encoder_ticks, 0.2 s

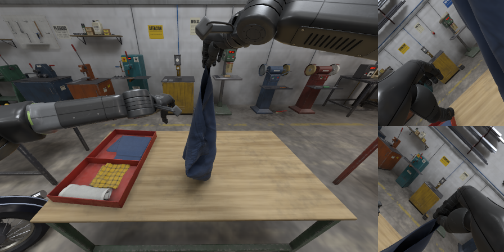R joints 139 31 -107 92 76 -50 53, 560 -67 1440, 56 10 -82, 77 31 56, 0, tips 13 47 123, 22 50 126, 3 50 127, -13 47 122, -28 49 109. L joints 110 37 -97 106 45 -59 69, 583 83 1242, 49 -5 -87, -84 25 -49, 62, tips 15 -8 124, 21 -86 126, 4 -85 125, -12 -86 122, -28 -89 109. Torso joints 383. Base. Camera 83 -1 1496, 84 -1 -54, -1 -100 0
3634,2404,834,3096,2910,1482,2656,0,13,47,123,22,50,126,3,50,127,-13,47,122,-28,49,109,3300,2473,939,3251,2556,1380,2834,62,15,-8,124,21,-86,126,4,-85,125,-12,-86,122,-28,-89,109,383,0,0,2048

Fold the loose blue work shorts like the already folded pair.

3635,2403,834,3096,2910,1481,2658,0,21,84,100,18,25,113,5,35,118,-13,48,122,-28,49,109,3303,2511,941,3275,2551,1408,2807,62,15,-8,124,21,-86,126,4,-86,125,-12,-86,122,-28,-89,109,383,0,0,2048
